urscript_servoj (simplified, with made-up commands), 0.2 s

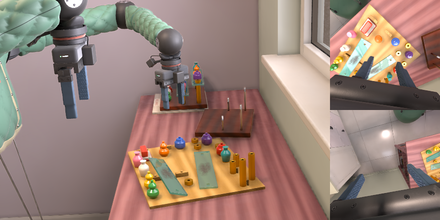R joints 148 87 -124 123 -74 108 -143, 523 -525 1179, 0 0 -100, 0 100 0, 110. L joints 94 44 -96 116 90 -85 24, 686 133 960, 1 0 -100, 74 68 0, 57. Torso joints 636. Base. Camera 755 -1461 1463, -6 95 -31, 100 4 -7
right: servoj([2.5770, 1.5185, -2.1568, 2.1435, -1.2992, 1.8908, -2.4876])
right: rq_move(0)
left: servoj([1.6397, 0.7762, -1.6787, 2.0221, 1.5771, -1.4904, 0.4138])
left: rq_move(123)
set_torso([0.636])
set_base([0.000, 0.000, 0.0000])

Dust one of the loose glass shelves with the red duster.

right: servoj([2.5760, 1.5180, -2.1573, 2.1432, -1.3003, 1.8895, -2.4881])
left: servoj([1.5947, 0.7887, -1.6988, 2.0922, 1.5235, -1.4632, 0.3136])
left: rq_move(131)
set_base([0.000, 0.000, -0.0001])
